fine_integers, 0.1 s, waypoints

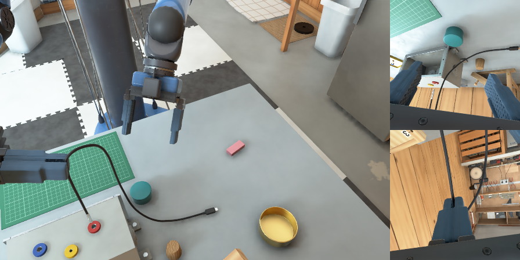R 608 -347 292, 46 86 -22, -88 47 0, 3. L 504 -167 143, 42 -52 -75, 75 66 -3, 94. Camera 900 -333 616, -54 39 -74, 59 81 -1
60793,-34706,29163,-9528,15959,7634,325,50413,-16655,14329,10031,22500,-4240,9400

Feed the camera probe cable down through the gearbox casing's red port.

60773,-34696,28784,-9629,15944,7667,0,50099,-20695,14114,10894,21253,-4629,9400
